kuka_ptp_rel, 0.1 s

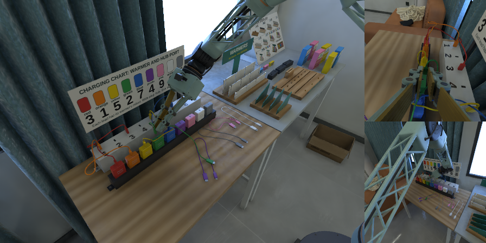R joints -6 52 88 65 58 -130, 905 348 157, 0 77 -64, 100 0 0, 11. Torso joints 90. Camera 370 715 744, 55 -51 -66, -69 -72 -2

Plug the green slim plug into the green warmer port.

GRIP(0.3)
